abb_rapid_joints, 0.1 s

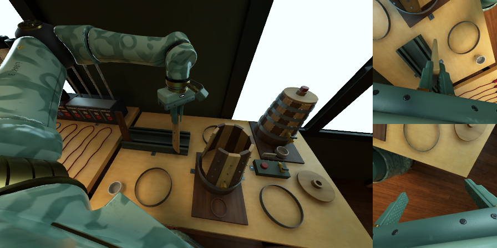R joints 115 79 -96 125 -122 120 132, 374 -358 289, 1 0 -100, 81 -59 1, 110. L joints 122 50 -108 116 -107 108 96, 415 229 288, -9 4 -100, -92 38 9, 10. Torso joints 315. Base. Head 29 45. Camera 146 39 593, 62 34 -71, 49 -87 0
T_ROB_R: MoveAbsJ [115.3,79.4,-95.9,125.2,-122.2,119.6,131.6], vmax, fine, tool0;
T_ROB_R: g_MoveTo 110.0;
T_ROB_L: MoveAbsJ [122.0,50.2,-107.6,116.1,-106.9,107.7,96.0], vmax, fine, tool0;
T_ROB_L: g_MoveTo 10.0;
Set_torso [314.8];
Set_base [0.0,0.0,0.0];
Set_head [29.0,45.2];

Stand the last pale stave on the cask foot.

T_ROB_L: MoveAbsJ [120.2,40.8,-103.3,116.7,-104.6,106.2,97.9], vmax, fine, tool0;
T_ROB_L: g_MoveTo 0.0;
Set_base [0.2,0.0,0.0];
